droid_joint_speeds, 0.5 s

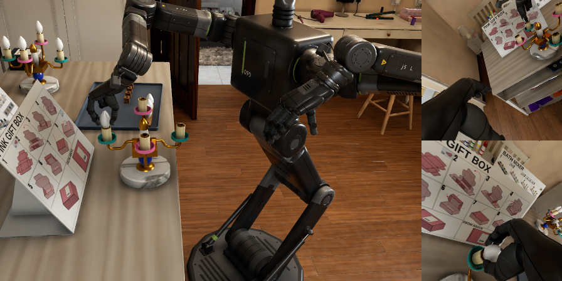R joints 104 22 -106 92 70 -94 113, 530 -119 1063, -2 1 -100, 71 -70 -2, 24, tips 13 27 124, 24 64 125, 6 68 125, -10 43 56, -22 42 51. L joints 69 121 -39 140 116 -64 9, 237 342 1183, 0 0 -100, -94 34 -1, 96, tips 15 12 123, 21 -106 124, 4 -106 125, -13 -107 122, -28 -104 102. Torso joints 359. Base. Camera 857 911 1652, -48 -70 -52, -84 54 5

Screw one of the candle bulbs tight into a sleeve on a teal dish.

[0.00, 0.00, 0.00, 0.00, 0.00, 0.00, 0.00, 0.68, -0.013, -0.031, 0.006, 0.003, 0.016, 0.003, 0.002, 0.020, 0.005, 0.000, 0.000, 0.000, 0.000, 0.000, 0.000, 0.00, 0.00, 0.00, 0.00, 0.00, 0.00, 0.00, 0.00, 0.000, 0.000, 0.000, 0.000, 0.000, 0.000, 0.000, 0.000, 0.000, 0.000, 0.000, 0.000, 0.000, 0.000, 0.000, 0.000, 0.000, 0.000, 0.000]
